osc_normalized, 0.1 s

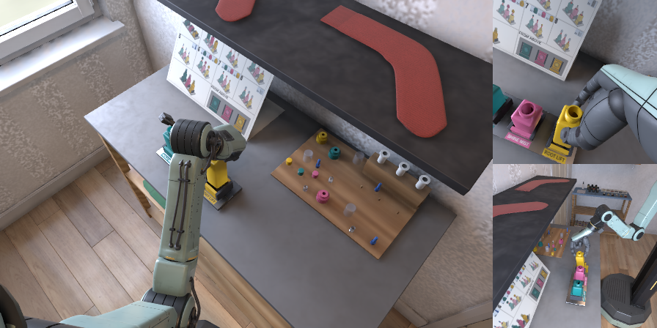R 449 388 142, -16 20 -97, 98 18 -12, 24, tips 20 25 149, 20 83 150, 8 54 76, -13 52 67. Base. Camera 237 -91 888, 30 46 -83, 83 -56 -1

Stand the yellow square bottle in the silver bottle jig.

[0.000, 0.001, -0.012, 0.000, 0.000, 0.000, 0.84, 0.000, 0.000, 0.000, 0.000, 0.000, 0.000, 0.000, 0.000, 0.000, 0.000, 0.000, 0.000, 0.000, 0.000, 0.000]
